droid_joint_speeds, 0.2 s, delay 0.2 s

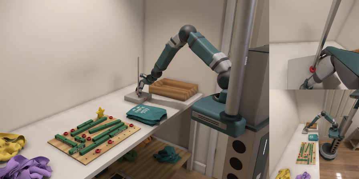R joints -2 47 99 -11 41, 717 54 808, 24 40 -88, 87 -50 0, 72, tips 15 -13 123, 15 106 123, 6 43 74. Torso joints 569. Base. Camera -480 1027 1371, 74 -58 -33, -62 -78 0

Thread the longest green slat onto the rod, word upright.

[0.07, -0.29, 0.21, 0.18, -0.11, 0.46, -0.001, -0.002, -0.001, 0.000, -0.033, -0.001, 0.000, 0.000, 0.000, 0.000, 0.000, 0.000, 0.00]
